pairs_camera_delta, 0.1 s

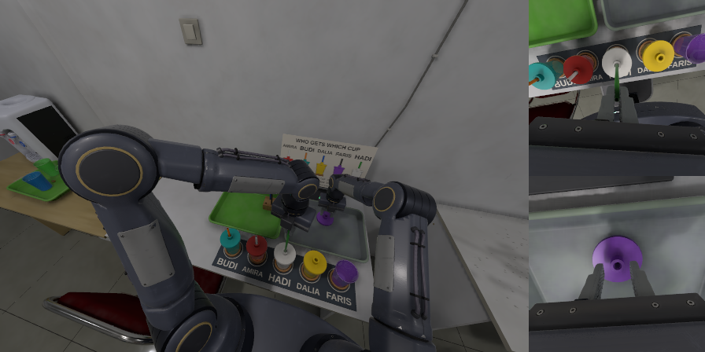R 306 186 871, 0 72 70, 96 19 -20, 36. L 77 167 548, 0 72 70, 86 36 -37, 6. Base. Camera 789, 0 -72 -70

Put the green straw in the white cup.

R: position x=+1 y=+4 z=+4 | L: position x=+0 y=+17 z=+17 grip=-6 | base forward=+0 left=+0 turn_left=+0.0
